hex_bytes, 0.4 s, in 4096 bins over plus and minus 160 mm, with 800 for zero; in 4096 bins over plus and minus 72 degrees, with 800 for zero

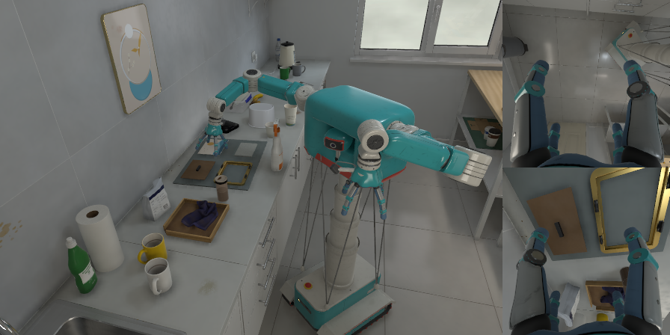R -233 830 1544, -20 98 -6, 34 1 -94, 126, tips 0 -73 123, 73 0 123, 0 73 123, -73 0 123. L 290 646 828, 0 100 0, -53 0 85, 126, tips 0 73 123, 73 0 123, 0 -73 123, -73 0 123. Base. Camera 1852, -3 53 85, 100 5 0

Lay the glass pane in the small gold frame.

C0645684881987494E0008008008008008008008008008008008008007FC8007FF800800800000800800800800800800800800800800800800800800800
